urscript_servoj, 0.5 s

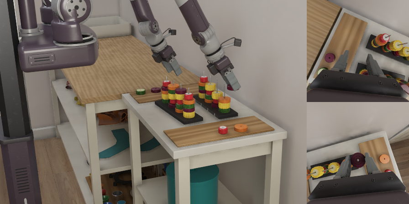R joints -6 52 30 70 -105 6 -65, 619 -150 138, 50 -4 -86, -8 -100 0, 42. L joints -9 25 68 69 -136 15 -24, 507 160 127, 49 10 -87, 22 -97 1, 54. Torso joints 903. Base. Camera -131 -1593 638, 28 90 -33, 95 -31 -4
servoj([-0.1076, 0.9110, 0.5149, 1.2178, -1.8339, 0.0992, -1.1411]) # right
rq_move(140) # right
servoj([-0.1554, 0.4344, 1.1872, 1.2097, -2.3683, 0.2598, -0.4184]) # left
rq_move(107) # left
set_torso([0.903])
set_base([0.000, 0.000, 0.0000])

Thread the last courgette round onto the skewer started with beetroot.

servoj([-0.2113, 0.6252, 0.8192, 1.2051, -1.8356, 0.0965, -1.1298]) # right
rq_move(144) # right
servoj([-0.0404, 0.3407, 1.3851, 1.3168, -2.4316, 0.4509, -0.1238]) # left
set_torso([0.900])
set_base([0.000, 0.000, 0.0004])
